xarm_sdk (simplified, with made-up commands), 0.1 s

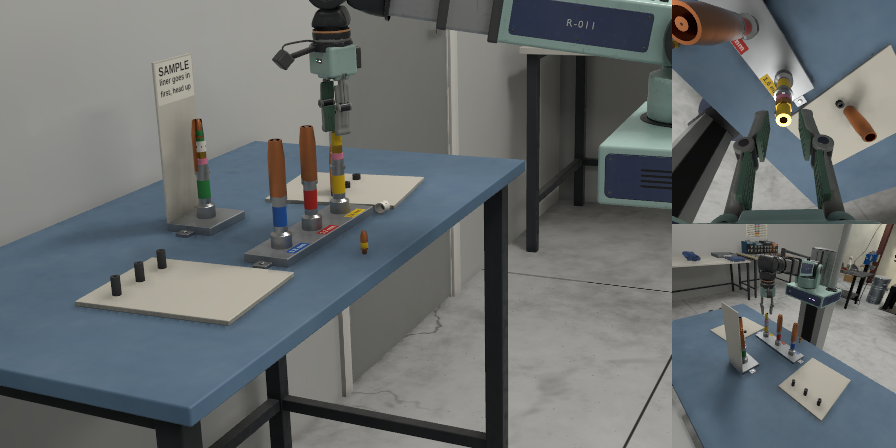R 604 166 1009, 0 0 -100, 84 -54 0, 30. Camera -205 1782 1388, 43 -85 -29, -90 -44 -5
arm.set_servo_cartesian([604.2, 165.5, 1009.1, -180.0, 0.0, 57.0])
arm.set_gripper_position(262)

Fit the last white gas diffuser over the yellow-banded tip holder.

arm.set_servo_cartesian([594.6, 147.3, 1031.7, -180.0, -4.5, 59.3])
arm.set_gripper_position(306)
